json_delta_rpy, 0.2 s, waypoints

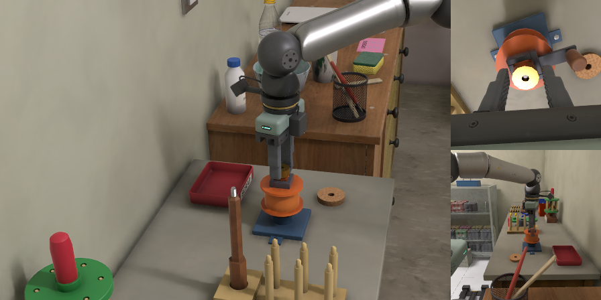R 535 34 891, 0 0 -100, -23 -97 0, 40. Camera 293 1104 1518, 27 -84 -47, -96 -28 -5

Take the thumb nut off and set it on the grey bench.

{"arm": {"position": {"x": 0.2, "y": 1.0, "z": 0.0}, "rotation": {"roll": 0.0, "pitch": 0.0, "yaw": -27.0}}}
